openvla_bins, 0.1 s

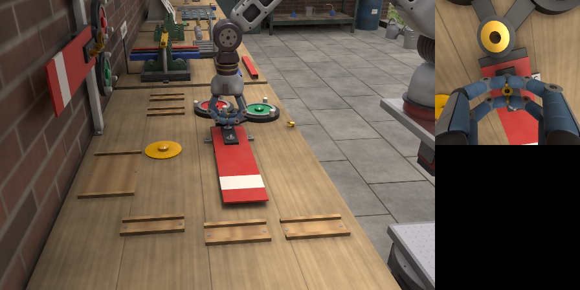R 30 -68 1131, 2 89 45, 99 4 -12, 0, tips 18 -8 130, 18 7 130, -18 8 130, -18 -8 130. Base. Camera 522, -1 -88 -47

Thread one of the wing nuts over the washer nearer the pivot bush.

128 128 129 128 128 128 0 128 128 128 128 128 128 128 128 128 128 128 128 128 128 128
